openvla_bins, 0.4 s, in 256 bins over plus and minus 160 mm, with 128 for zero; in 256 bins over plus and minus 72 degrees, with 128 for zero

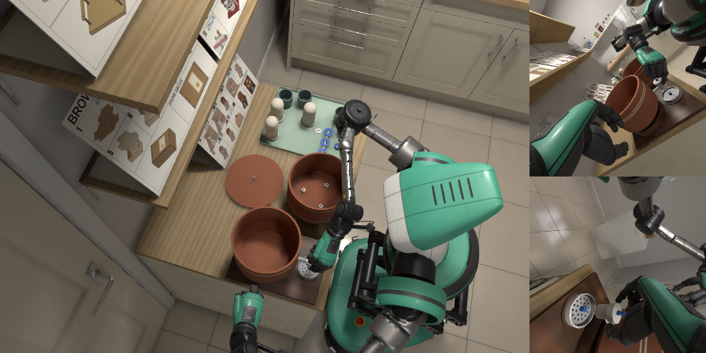R 153 262 1453, -49 33 81, -9 90 -42, 25, tips 15 19 124, 15 74 125, 7 43 67, -10 41 59, -22 40 54. L -36 355 1284, -11 15 98, -24 96 -17, 24, tips 15 -27 124, 24 -66 126, 7 -66 125, -10 -41 66, -22 -39 60. Base. Camera 1556, 0 -43 -90

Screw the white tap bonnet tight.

128 127 128 128 101 71 49 128 132 128 128 125 128 127 128 132 128 128 133 128 128 132 128 128 128 128 128 128 65 128 128 128 128 128 128 128 128 128 128 128 128 128 128 128 128 128 128
